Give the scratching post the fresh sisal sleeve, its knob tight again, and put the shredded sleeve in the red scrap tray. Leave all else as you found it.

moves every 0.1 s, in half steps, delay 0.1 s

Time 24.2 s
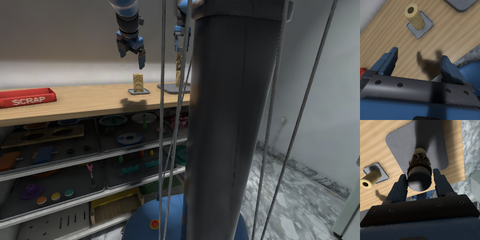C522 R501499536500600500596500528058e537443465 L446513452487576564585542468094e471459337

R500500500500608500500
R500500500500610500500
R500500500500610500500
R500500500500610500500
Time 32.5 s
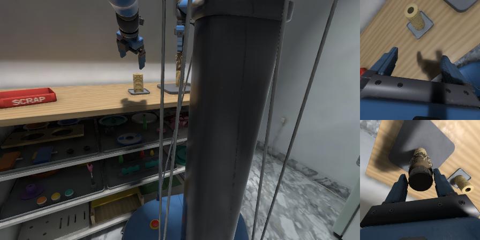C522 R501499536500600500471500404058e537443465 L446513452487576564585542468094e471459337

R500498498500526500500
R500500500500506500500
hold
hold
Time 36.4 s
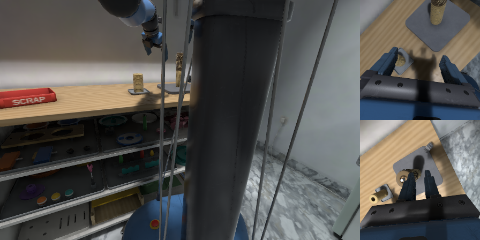C522 R516486540486591539598508516016e550459447 L470507488510576564587524457094e461470371

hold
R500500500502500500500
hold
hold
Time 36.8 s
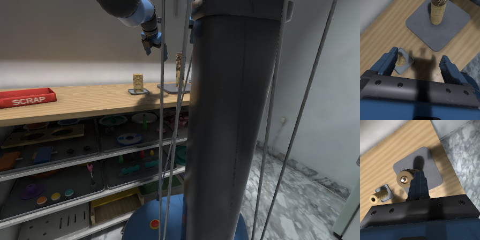C522 R516486540487591540598508516000e550459446 L469507488511576564587524457094e461470370

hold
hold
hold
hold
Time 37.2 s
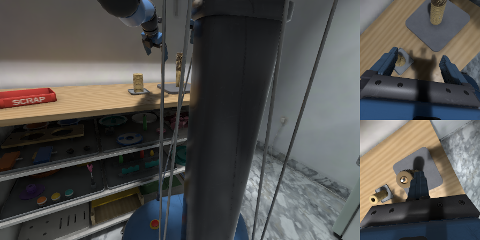C522 R516486540486591540598508516000e551460446 L469507488511576564587524457094e461470370

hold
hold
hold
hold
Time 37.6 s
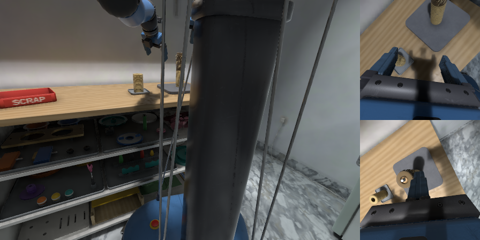C522 R516486540486591540598508516000e551460446 L469507488511576564587524457094e461470370

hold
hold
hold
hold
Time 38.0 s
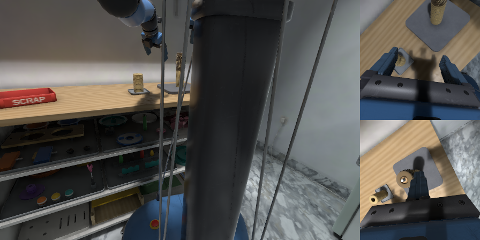C522 R516486540486591540598508516000e551460446 L469507488511576564587524457094e461470370

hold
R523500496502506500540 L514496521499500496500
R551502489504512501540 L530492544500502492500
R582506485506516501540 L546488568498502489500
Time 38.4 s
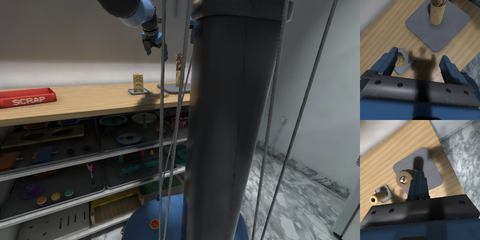C522 R518486540487590541599508514000e551460445 L470507489512576564587523457094e461470372

R605506483508522502540 L559486587497502485500
R616508481508526502540 L567482598497502483500
R618508480508526502540 L567482598497502483500
R618506478508526502540 L565482596497504483500
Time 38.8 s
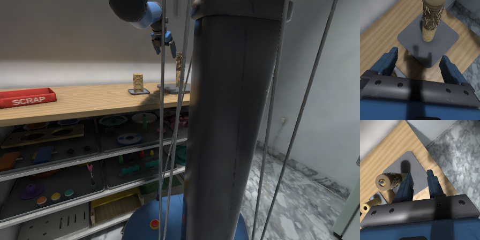C522 R539488536493588547600509499041e559465436 L482504508521575562588513455094e463469392

R616506477508528502539 L560482591499504484500
R616506477510528502500 L547486572498502487500
R618506478510528500500 L533490549500500492500
R621506476508528500500 L518494524501500494500
